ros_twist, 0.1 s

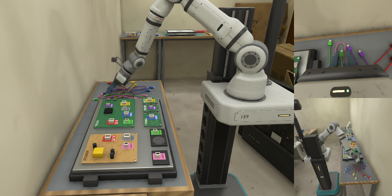R -210 -605 38, -3 -69 -72, -100 4 0, 24. Base. Camera 873 -449 468, -91 4 -41, 5 100 -1

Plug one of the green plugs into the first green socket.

twist: {linear: {x: 0.006, y: -0.012, z: -0.012}, angular: {x: 0.18, y: -0.01, z: -0.09}}
gripper: {position: 0.024}
cmd_vel: {linear: {x: 0.000, y: 0.000}, angular: {z: 0.00}}
